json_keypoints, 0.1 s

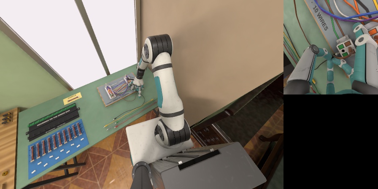R 539 58 30, -22 28 -93, 28 -90 -34, 4, tips 0 -9 132, 90 -29 145, 6 10 133, -7 7 132, -90 -29 145. Base. Camera 8 166 832, 50 -15 -85, -29 -96 0
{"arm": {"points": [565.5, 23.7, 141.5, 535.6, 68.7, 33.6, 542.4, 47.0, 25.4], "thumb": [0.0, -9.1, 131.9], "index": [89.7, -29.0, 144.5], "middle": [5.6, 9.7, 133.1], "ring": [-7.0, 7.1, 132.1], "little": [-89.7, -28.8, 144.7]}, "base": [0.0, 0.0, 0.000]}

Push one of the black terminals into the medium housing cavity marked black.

{"arm": {"points": [569.6, 26.3, 148.7, 540.7, 69.5, 40.1, 546.3, 51.5, 33.3], "thumb": [0.0, -3.3, 127.1], "index": [90.2, -29.7, 144.2], "middle": [1.6, 2.9, 127.8], "ring": [-2.3, 2.6, 127.4], "little": [-89.4, -28.7, 144.8]}, "base": [-0.1, 0.0, 0.000]}
